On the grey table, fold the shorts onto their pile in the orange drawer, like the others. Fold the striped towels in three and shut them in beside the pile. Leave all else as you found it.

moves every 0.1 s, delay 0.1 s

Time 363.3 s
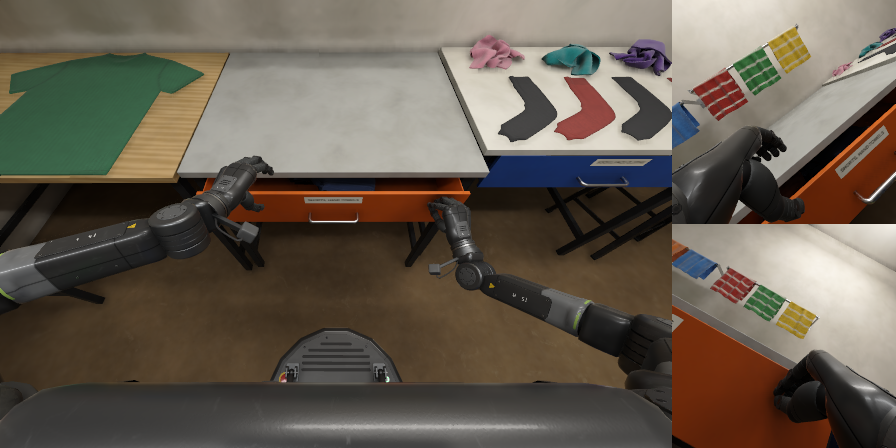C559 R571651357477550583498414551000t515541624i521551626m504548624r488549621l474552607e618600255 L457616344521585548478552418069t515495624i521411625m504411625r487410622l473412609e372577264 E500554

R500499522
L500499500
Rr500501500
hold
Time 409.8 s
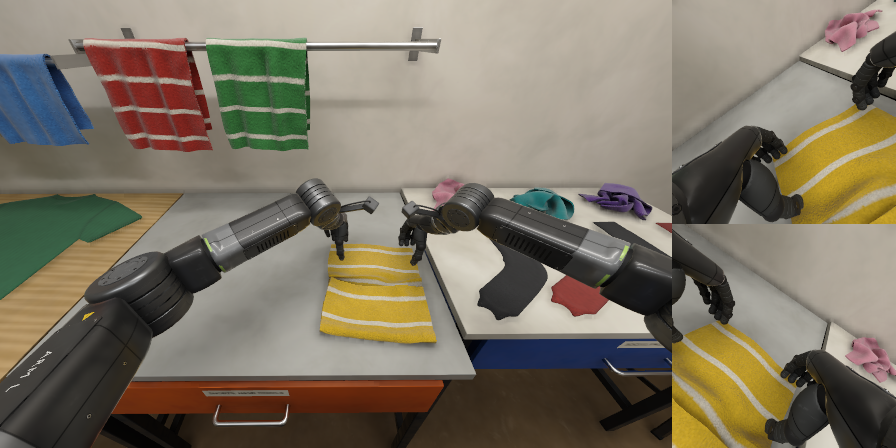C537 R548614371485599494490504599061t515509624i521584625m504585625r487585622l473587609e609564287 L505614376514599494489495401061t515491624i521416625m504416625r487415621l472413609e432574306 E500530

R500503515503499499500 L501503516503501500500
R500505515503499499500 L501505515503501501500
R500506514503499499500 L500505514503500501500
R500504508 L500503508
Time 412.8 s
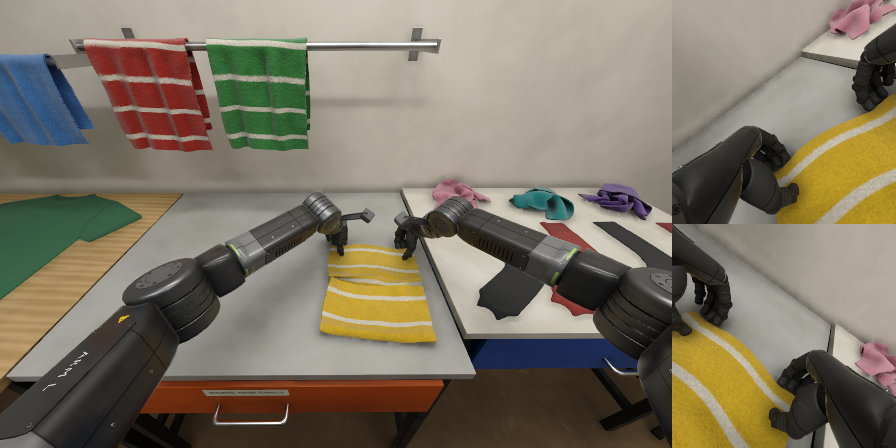C537 R549626384487599499488500599032t515523624i521569625m504571625r487569622l472570609e600570293 L505626388513599499487500401031t515477624i521430625m504432625r488431622l472431609e441578306 E500530

R500500496t500503500i500496500m500496500r500495500l500495500 L498501496t500497500i500504500m500505500r500505500l500505500
R500500496t500502501i500495500m500496501r500495500l500495500 L498501496t500497500i500504500m500505500r500505500l500505500
R500500496t500502501i500495500m500496501r500495500l500495500 L499501496t500497500i500504500m500505500r500505500l500505500
R500501496t500502501i500495500m500495500r500495500l500495500 L499501496t500497500i500504500m500505500r500505500l500505500
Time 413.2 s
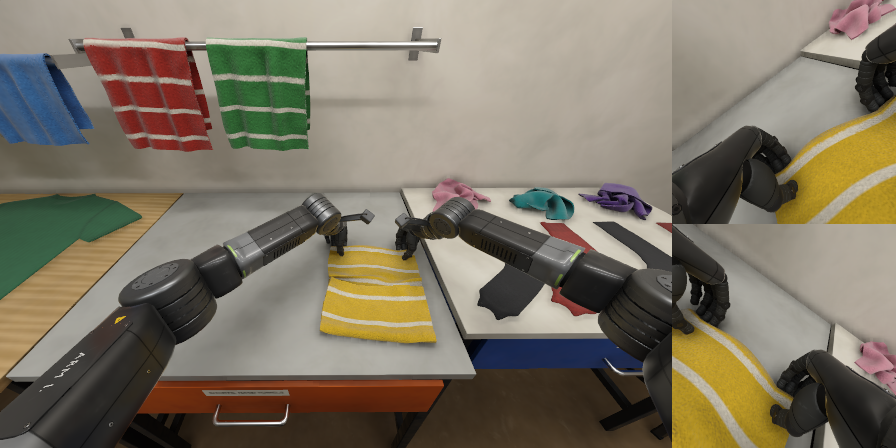C537 R549626382487599499488500599023t515527624i521564625m504566625r487562622l472564609e601570292 L505626387513599499488500401021t515472624i521435625m504438625r488438622l472437609e440578306 E500530

R500501496t500504500i500495500m500494500r500495500l500495500 L498501496i500504500m500505500r500505500l500505500
R500501496t500504500i500495500m500495500r500495500l500495500 L498501496t500497501i500504500m500505500r500505500l500505500
R500501496t500504500i500495500m500495500r500494500l500495500 L498501496i500504500m500505500r500505500l500505500
R499501496t500504500i500495500m500495500r500494500l500495500 L499501496t499497501i500505500m500505500r500505500l500505500
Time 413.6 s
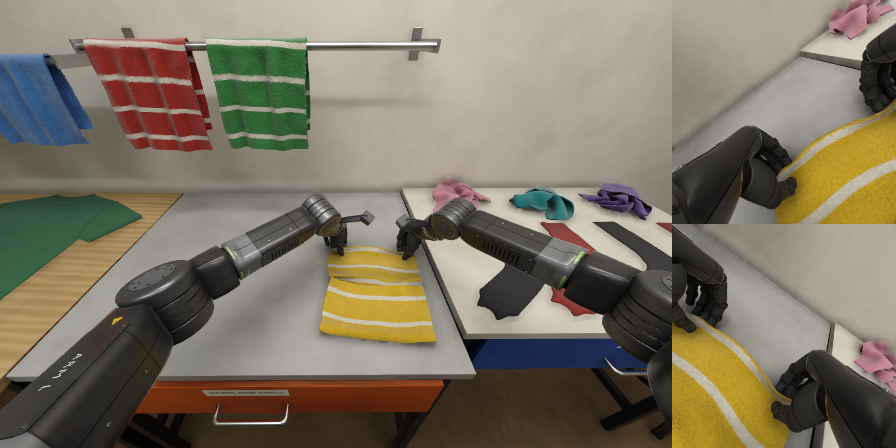C537 R550626381487599499488500599012t516532624i521558626m504559626r487556622l472558609e602570292 L505626386513599499488500401011t516468624i521440625m504444625r487444622l472443609e439578306 E500530

R499501496t499504500i500494500m500495500r500494500l501495500 L499502496t499496500i500505500m500505500r500505500l501505500
Rt500504500i500493499m500494499r500494500l501494500 Lt500494500i500505500m500506500r500505500l501505500
Rt500505500i500492499m500494500 L498502497t500493500i500506500m500507499r500505500
Rt500506500i500492498m500494500 Lt500496500i500506500
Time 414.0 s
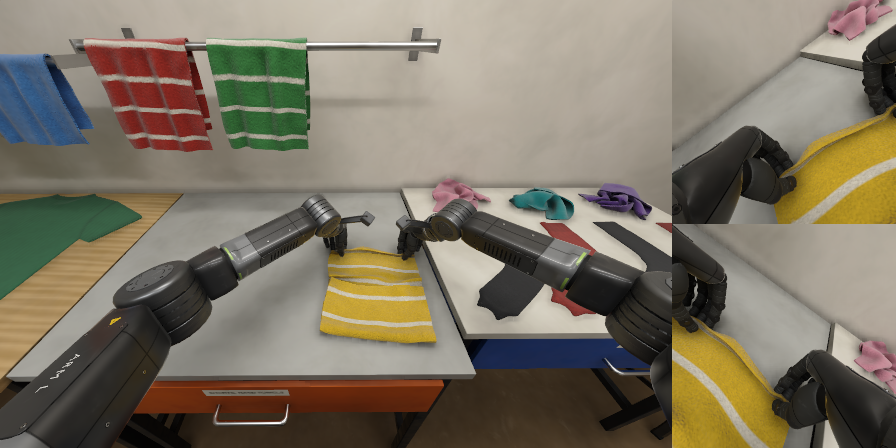C537 R549626381486599499488500599005t515534625i521554626m504554626r487549622l472551609e603570291 L505626385513599499488501401005t515466625i521444626m504448627r487450622l473450609e438579306 E500530

Rt500502499i500497499m500494499 Lt499498499i500507499m500503499
R500502498t501512497i499492498m500496498 L499503498t499492498i500504499m500504498
Rt502528489i498484493m501492495 Lt501477492i499510496m501508496
Rt505541480i497478489m501489493 Lt503462484i498516492m501511494
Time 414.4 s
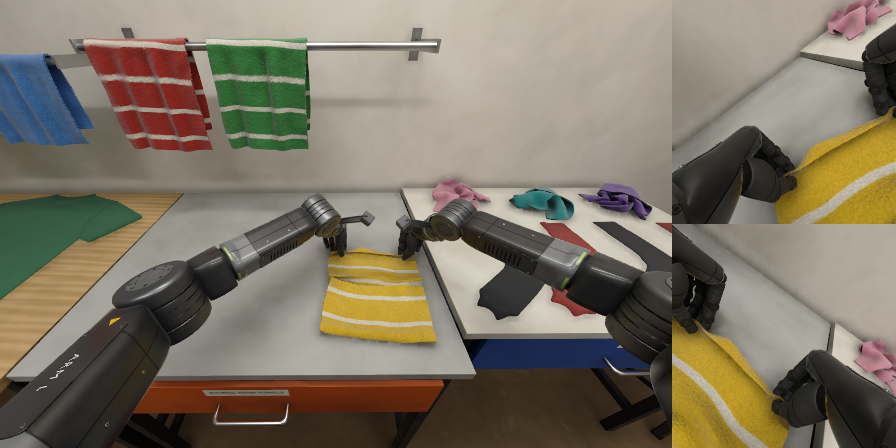C537 R549626381486599499488500599001t515535625i522551626m504551626r487547622l473549609e603570291 L505626385513599499488501401002t516467626i521449626m503450627r487453622l473451609e438579306 E500530

Rt505542477i495476488m501487493 Lt505454475i498521488m502514492
Lt505454475i497521489
Rm502489494 Lt504454475
Li497524488
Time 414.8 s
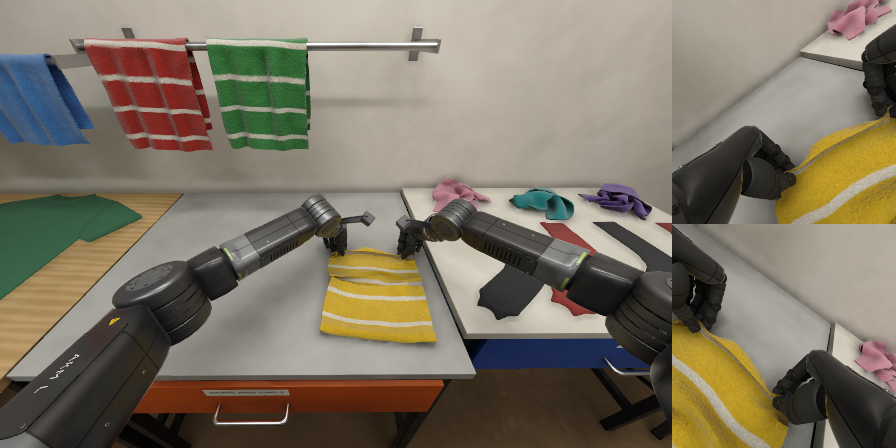C537 R549626381486599499488500599000t516538624i523551626m506549625r487547622l473549609e603570292 L505626385513599499488500401000t516463625i521448626m503452625r487453622l473451609e438579306 E500530

hold
R501501499 L499501499
R501499498i496475487m503489494 L499499499
R501495498501500499500 L499496498501500500500
R501490497502500499500 L499491497502500500500
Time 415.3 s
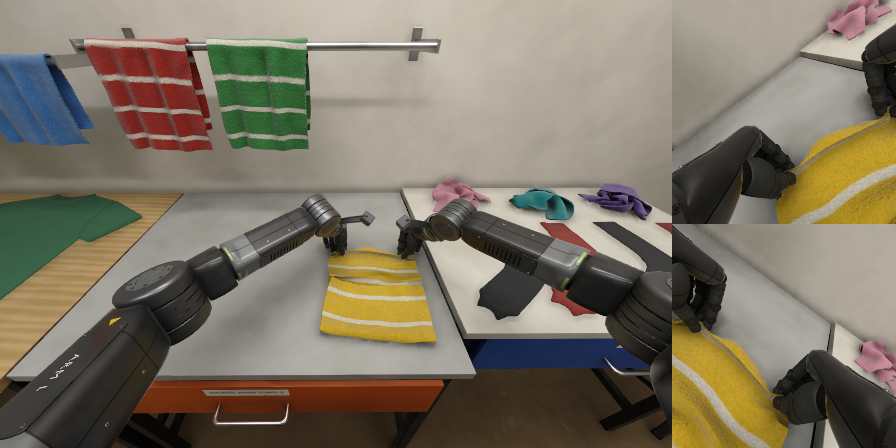C537 R549626380486599499488500599000t516538624i522551626m503549625r487547622l473549609e603570291 L505625385513599499488500401000t517462625i522448626m503452626r487453622l473451609e438578306 E500530

R500484496503500500500 L498485495503500500500
R499479494503500500500 L498479494503500500500
R498475492504500500500 L498476492504500500500
R498473491504500500500 L498474490504500500500e489489501
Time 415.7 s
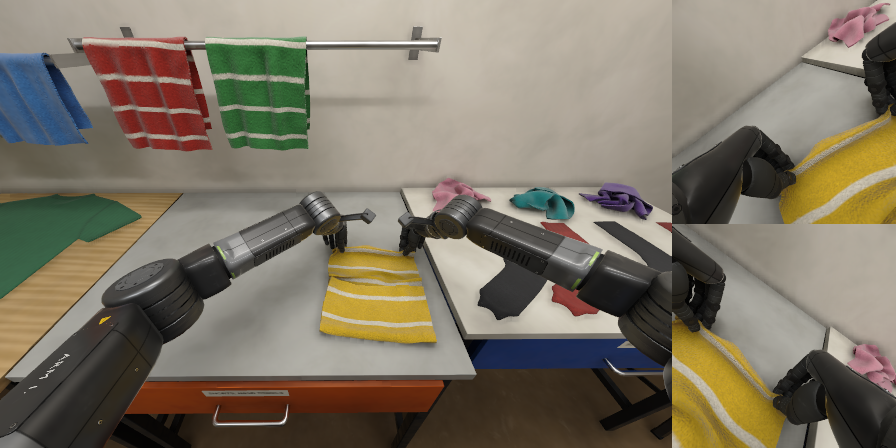C537 R550620379487599502488496599000t516539624i522551626m505549625r487547622l473549609e605568289 L505620383513599502487504401000t517462625i522447626m503452626r487453622l473451609e435577305 E500530

R498473488504500500500 L497473488504500500500
R498472487504500500500 L497472486504500500500
R497473484505500500500e511489491 L497473483505500500500
R498475482506500499500 L497475481505500500500
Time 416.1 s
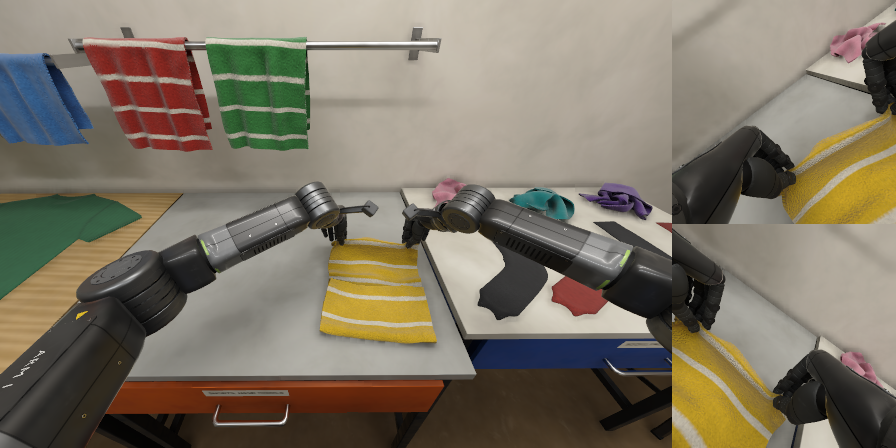C537 R549609375487599508488490599000t516539624i522551626m505549625r487547622l473549609e610565286 L504609379513599509488510401000t517462625i522447626m503452626r487453622l473451609e429573306 E500530

R498478480506500500500 L497478479506500500500
R497481478507500500500 L497481478507500500500
R498485476507500500500 L498485476507500500500
R498488474507500500500 L498489475507500500500
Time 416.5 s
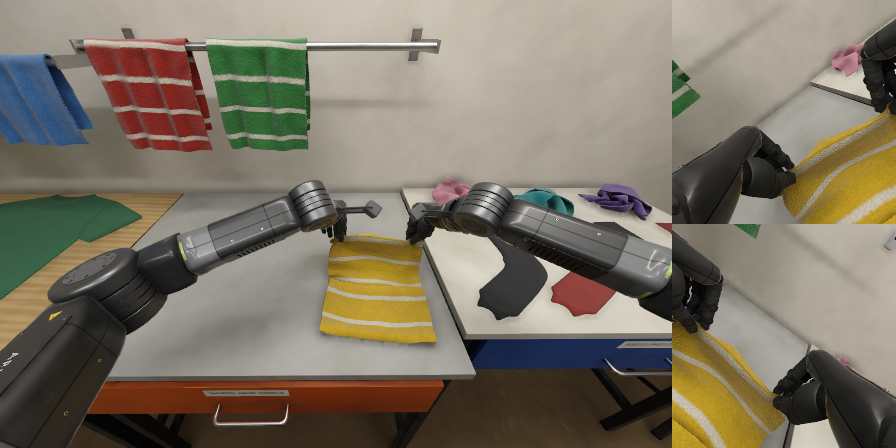C537 R548600367487597519489479597000t516539624i522551626m505549625r487547622l473549609e617562279 L503600370513597519488521403000t517462625i522447626m503451626r487453622l473451609e421571304 E500530

R498493474508500500500 L497493474507500500500e487501496
R498496473508500500500 L497496473508500500500e487502496
R498500472508500500500 L498499472508500500500e489505495
R497503472508500500500 L498503472508500500500e491508495
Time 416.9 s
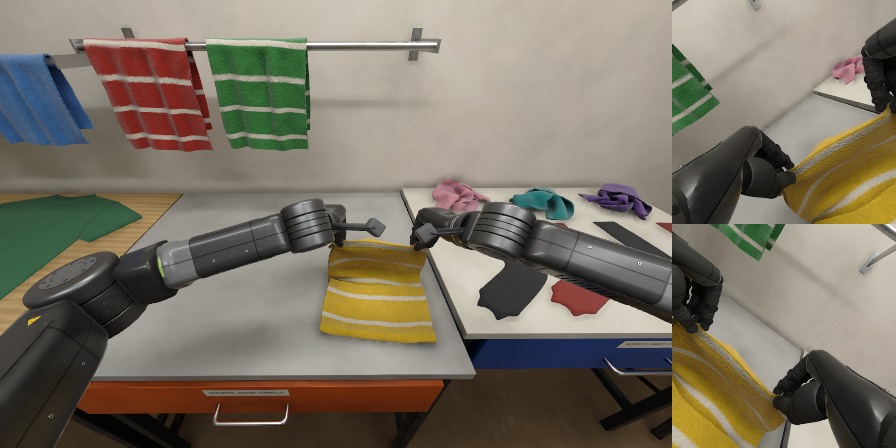C537 R548597358487595529489470595000t516539624i522551626m505549625r487547622l473549609e621563274 L503597361513595529488530405000t517462625i522447626m503451626r487453622l473451609e417572303 E500530

R497506472508500500500 L497506473508500500500
R497509473508500499500 L497510473508500500500
R498510474508500499500 L497511474508500500500
R498513475507500500500e507508486 L497513475508500500500
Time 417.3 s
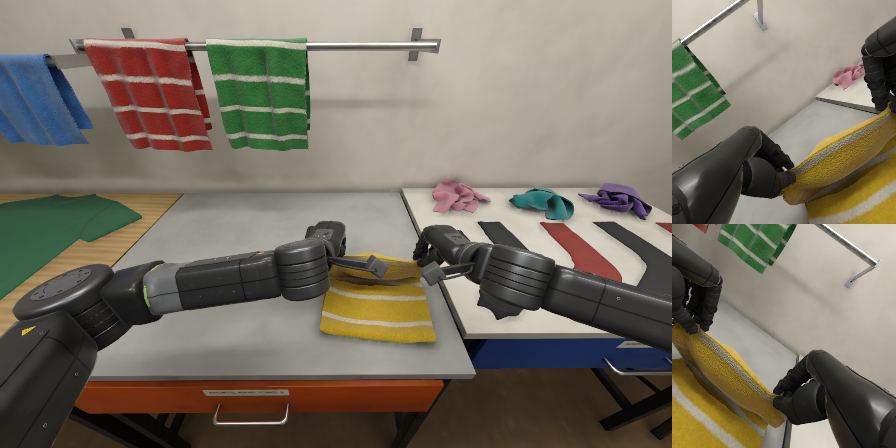C537 R547599347487591540489459590000t516539624i522551626m505549625r487547622l473549609e625566267 L502599351513591540488541410000t517461625i522446627m503451626r487453622l473451609e413576301 E500530

R497515476507500500500 L497515476507500501500
R497516478507500500500 L497516478507500501500
R498517479507500500500 L498517480507500500500e498513494
R498517481507500500500 L498517482507500500500e499513494
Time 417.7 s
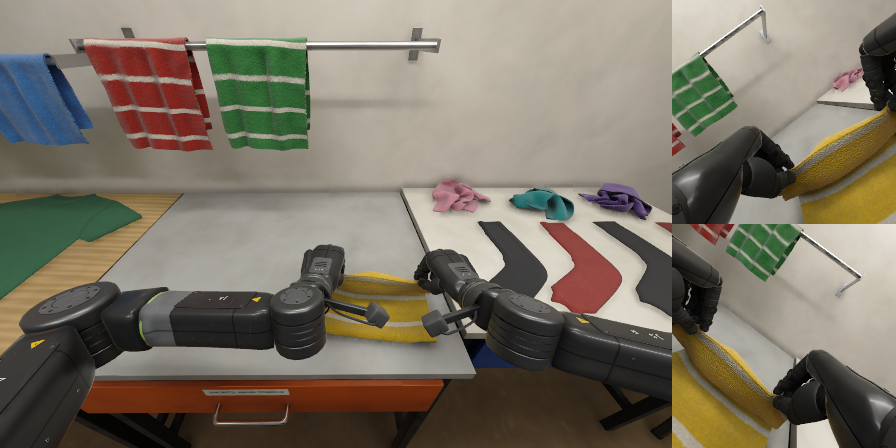C537 R546605337488586549489449585000t516539624i522551626m505549625r487547622l473549609e628571262 L501605341513586550487551415000t517461625i522446627m503451626r487453622l473451609e412583299 E500530

R498518483506500500500 L498517484506500500500e499514494
R498518486506499500500 L497518485505500500500e499515494
R498516488505499500500 L498517488505500500500e500514495
R498516488505500500500 L498516489505500500500e500513495
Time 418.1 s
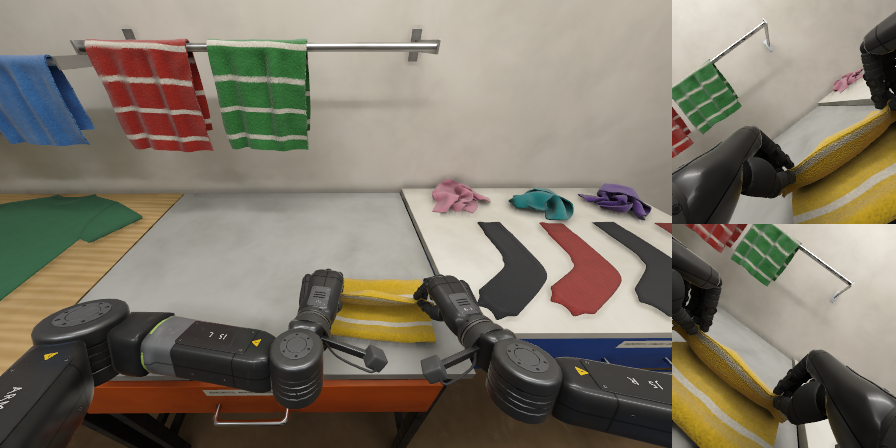C537 R545613331487581557489441580000t516539624i522551626m505549625r487547622l473549609e629576258 L500613335513581557487559420000t517461625i522446627m503451626r487453622l473451609e412589296 E500530

R498513491504500500500 L499513491504500500500e501510495
R499511493503500499500 L499511493503500500500e500508496
R499507495502500499500 L499508495
R499505497501500500500 L498505497501500500500
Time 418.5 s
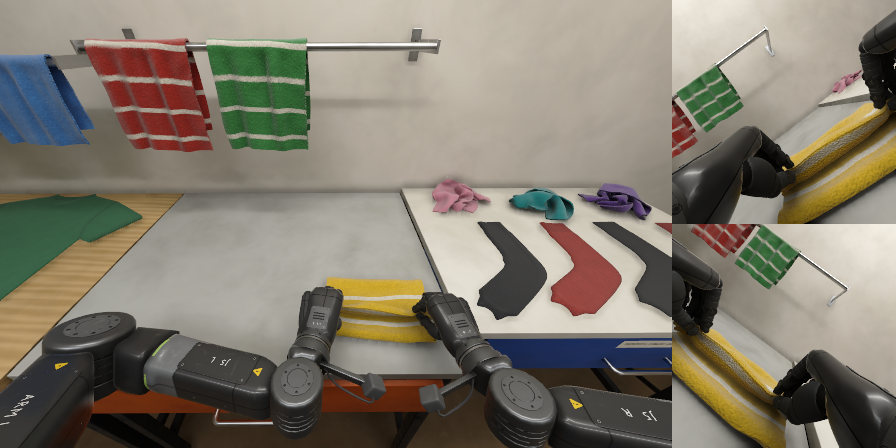C537 R545619328487577562488437577000t516539624i522551626m505549625r487547622l473549609e628580256 L500619332513577562487563424000t517461625i522446627m503451626r487453622l473451609e412593294 E500530

hold
R499500499 L499500499
hold
hold
hold
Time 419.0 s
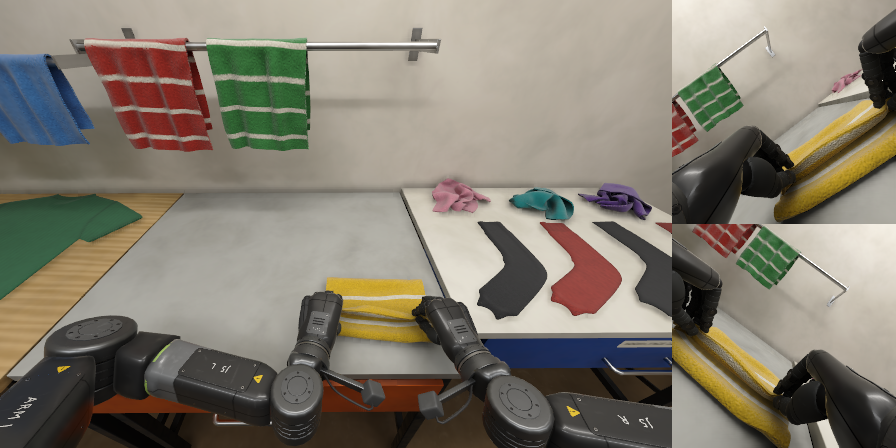C537 R545620327487577563488436576000t516539624i522551626m505549625r487547622l473549609e628581256 L500620331513577563487564424000t517461625i522446627m503451626r487453622l473451609e412594294 E500530

Rt504535482i497479490m500492495r500503500l499502501 Lt503463480i497522490m502510494r500497500l499497501
R499498499t501511494i499499498m499508499r499515502l497513502 Lt500487493i499503497m501493499r499488501l497489502
R499498499501500500500t499482500i499522500m499522501r499532502l498527501 L499498499501500499500t498516500i499479501m500474500r498470502l497473502
R499497498t499472501i499526500m500530500r499530500l500528500 L500497498t497529500i499472499m500473499r500471501l501474500
R499497498501500500500t500470501i499523499m500526500r501519498 L500497498501500500500t498533500i499476498m500478498r501482499l502481499
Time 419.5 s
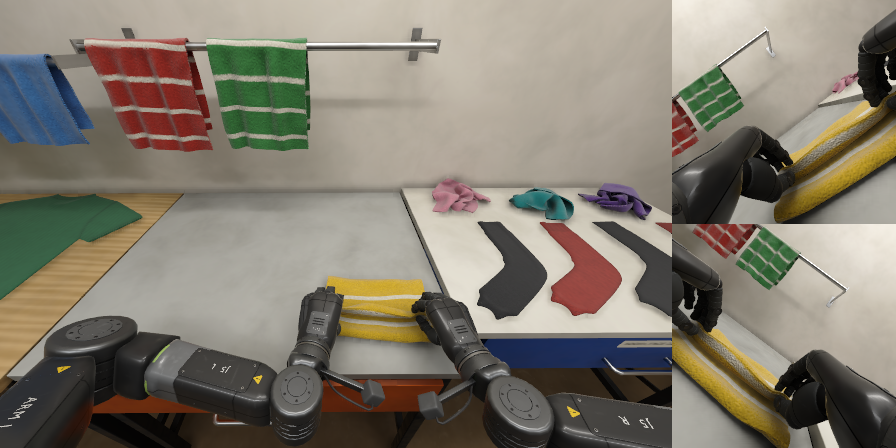C537 R545620327487577563489436576016t515533624i521563626m504564626r486570624l470569611e628581256 L500620331513576563488564425016t516466624i521435627m504434626r486432624l469432612e412594294 E500530

R499497497502500500500t500485500i500514499m500513499r501507498l502510498 L500497497502500500500t499517500m500488499r502491498l502492498
R499497497502500500500i500506499 L499497497502500500500i500497499m500495500l501494498
R499497496502500500500i500502500l501503499 L499497496502500500500t500502500r500497499
R499495495503500500500 L499496496503500500500
